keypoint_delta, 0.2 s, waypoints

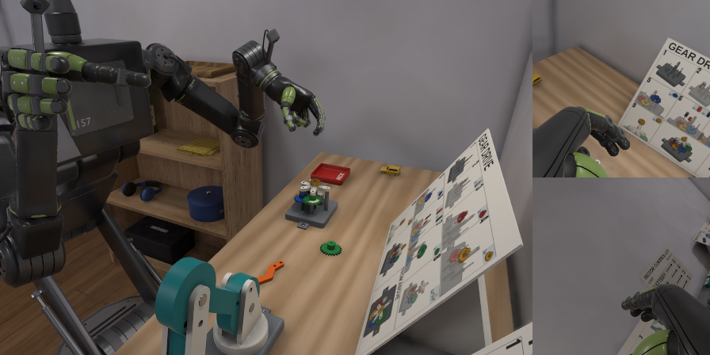R -160 63 366, 96 2 -28, -27 -23 -94, 96, tips 15 -12 123, 21 106 124, 4 106 125, -13 107 122, -28 104 102. L 85 251 793, 13 64 -76, -93 -20 -32, 47, tips 15 -16 124, 24 -77 126, 6 -79 125, -10 -40 66, -21 -39 60. Base. Camera 491, 0 43 90, 100 1 0

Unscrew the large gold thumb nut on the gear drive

R500500500499500500499500500 L508481485503543540484535539t500494500i500505500m500504500r500500500l500500500 B500500500
